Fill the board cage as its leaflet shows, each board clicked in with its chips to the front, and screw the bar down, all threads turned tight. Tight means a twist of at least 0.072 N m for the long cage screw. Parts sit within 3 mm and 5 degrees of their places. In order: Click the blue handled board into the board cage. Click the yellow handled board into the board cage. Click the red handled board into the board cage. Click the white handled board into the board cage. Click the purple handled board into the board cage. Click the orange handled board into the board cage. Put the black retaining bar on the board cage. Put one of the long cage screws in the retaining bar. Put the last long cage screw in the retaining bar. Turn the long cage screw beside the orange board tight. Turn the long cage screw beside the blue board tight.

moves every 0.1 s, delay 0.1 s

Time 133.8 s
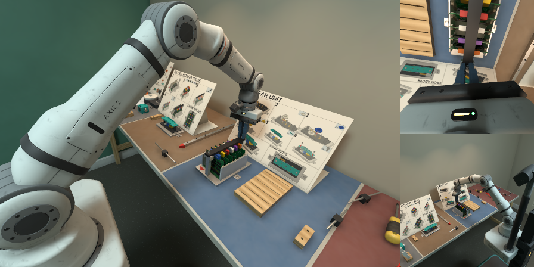C530 R546598415500600500432500573008e484500358

R501500500500563500500
R501499500500564500500
R501499500500564500500
R501499499500564500500
R501499499500564500500
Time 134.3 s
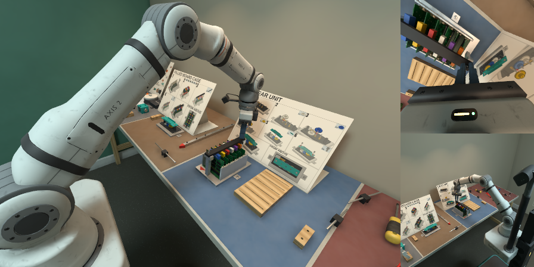C530 R546598415500600500536500593008e484501358

R501499499500564499500
R501499499500564499500
R501499499500564500500
R501499499500564500500
R500499499500564500500
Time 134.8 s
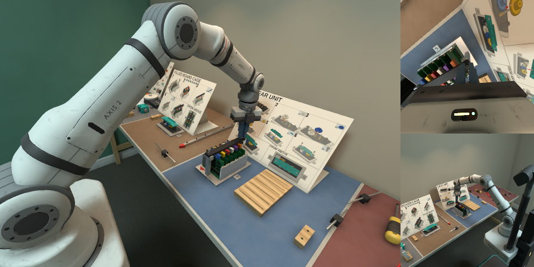C530 R546598415499600500600501508008e484501358

R500499499499560500500
R500499499499539500500
hold
R500499499500503499500
hold
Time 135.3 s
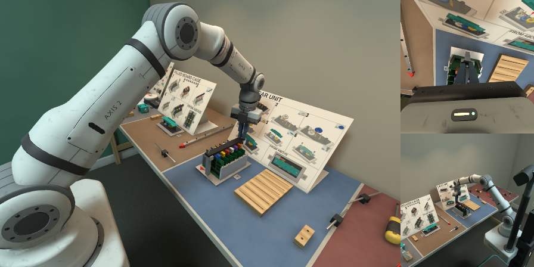C530 R546598415500600500582500443008e484501358

R500499499500500500500
hold
hold
R500499499500500500510
R500499499500500500507
hold
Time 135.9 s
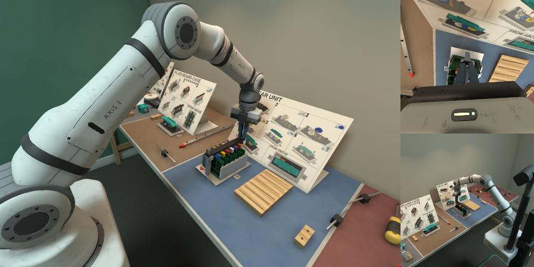C530 R546598415500600500582500443008e484501358

hold
R500500500500495500500
R500500500500475500500
R500500500500452500500
R500500500500439500500
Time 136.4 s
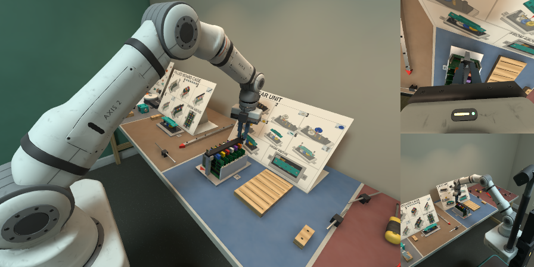C530 R547598415500600500589500454015e484501358

R499500500500436500500
R499500500500436500500
R500499500500436500500
R500499500500436500500
R500500500500436500500
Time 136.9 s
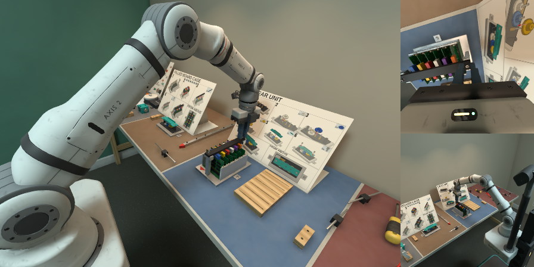C530 R546598415500600500581500558015e484501358

R500500500500436500500
R500500500500436500500
R500500499500436500500
R500500499500436500500
R500499500500437500500
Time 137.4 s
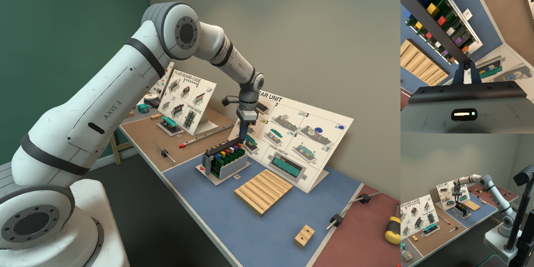C530 R546598415500600500482500598015e484501358

R500499500500437500500
R499500500500436500500
R500500500500436500500
R500499500500436500500
R500499500500436500500
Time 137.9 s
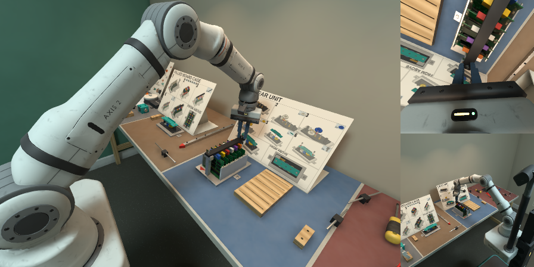C530 R546598415500600500404500527015e484500358

R500500500500436500500
R500500500500436500500
R500500500500436500500
R500500499500436500500
R500500500500436500500
